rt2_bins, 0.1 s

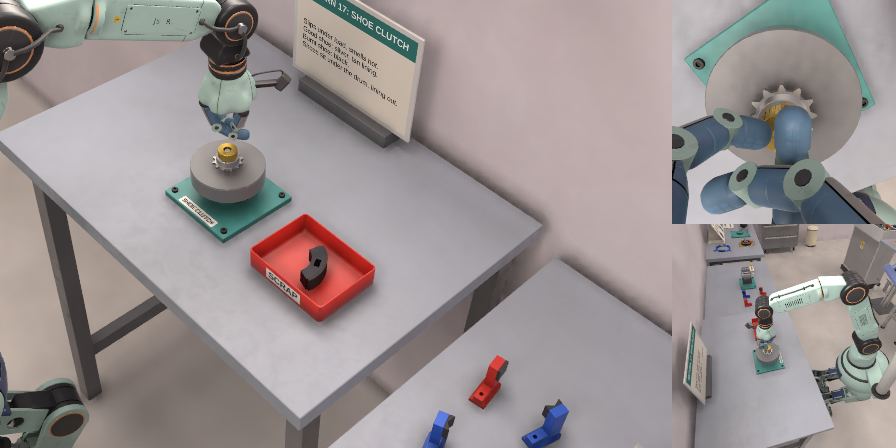R 488 62 134, 0 1 -100, -69 -72 -1, 38, tips 0 -17 140, -28 -24 113, 25 -9 124. Base. Camera 37 -1048 1155, 37 60 -71, 88 -46 6

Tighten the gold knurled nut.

0 128 128 129 127 128 157 178 128 128 128 130 129 130 124 130 138 128 128 128
